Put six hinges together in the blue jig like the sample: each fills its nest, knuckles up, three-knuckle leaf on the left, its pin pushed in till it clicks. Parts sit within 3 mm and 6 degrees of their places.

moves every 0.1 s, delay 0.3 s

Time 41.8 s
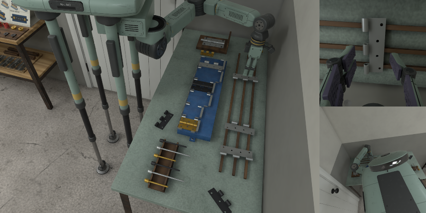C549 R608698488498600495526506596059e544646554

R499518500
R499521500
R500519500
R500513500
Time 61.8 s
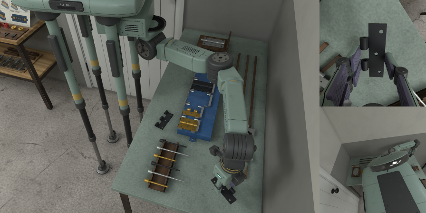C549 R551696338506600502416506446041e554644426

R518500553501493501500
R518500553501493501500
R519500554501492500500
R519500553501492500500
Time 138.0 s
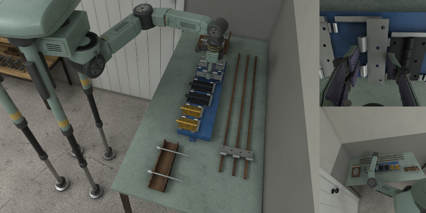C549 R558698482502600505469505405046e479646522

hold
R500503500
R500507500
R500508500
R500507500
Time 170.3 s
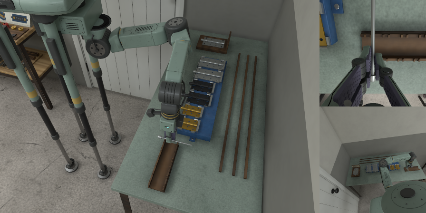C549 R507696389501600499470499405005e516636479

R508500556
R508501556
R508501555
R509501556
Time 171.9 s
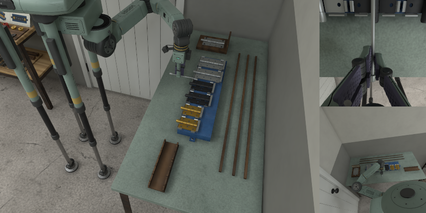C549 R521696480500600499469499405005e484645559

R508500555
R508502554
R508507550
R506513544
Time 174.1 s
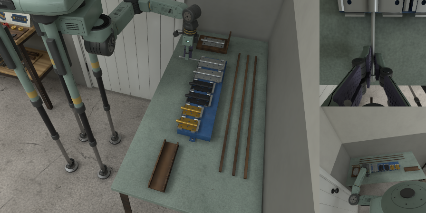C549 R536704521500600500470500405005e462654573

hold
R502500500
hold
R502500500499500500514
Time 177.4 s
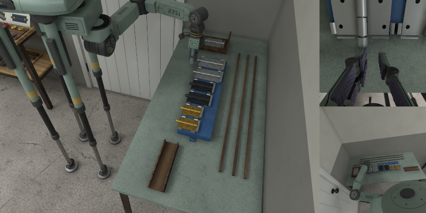C549 R541703515498600500470499405020e470653569

hold
R501498500
R497494501
R497485501
R497475501500500499540
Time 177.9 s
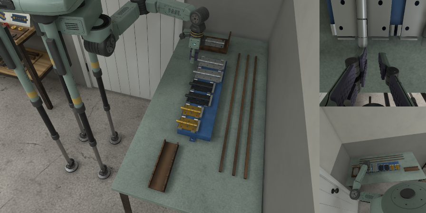C549 R542703515498600500470500405020e471652569

R494464502500500500540
R489458504500500500540
R484454506500500500540e483465501
R481456506500500500540e479464501
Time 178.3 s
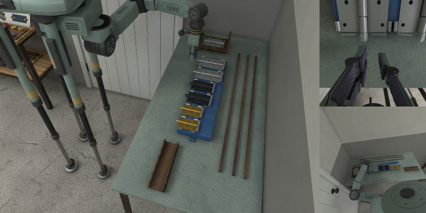C549 R541697515500600500470500405020e469650569

R483464505e483474500
R488476504
R494488502
hold
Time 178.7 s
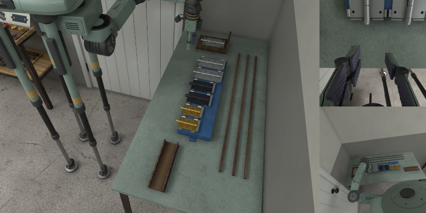C549 R533677518501600500470500405052e461635570

hold
hold
hold
hold
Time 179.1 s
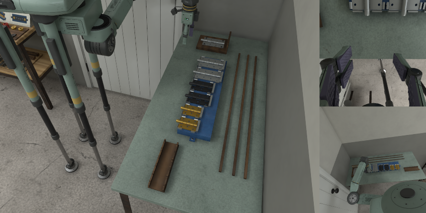C549 R531672519500600500470500405070e460634570

hold
hold
hold
hold
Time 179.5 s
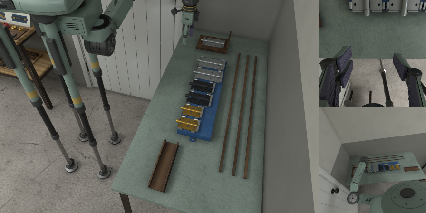C549 R531672519500600500470500405070e460634570

hold
hold
hold
hold
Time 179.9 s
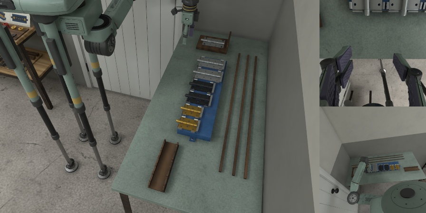C549 R531672519500600500470500405070e460634570

done
